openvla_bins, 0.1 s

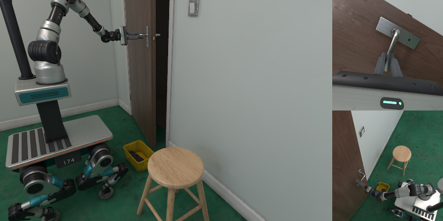R -194 -586 1480, 92 -15 36, 10 98 16, 16. Camera 1120, 2 -90 -43

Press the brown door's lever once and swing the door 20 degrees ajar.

121 127 125 132 129 130 1
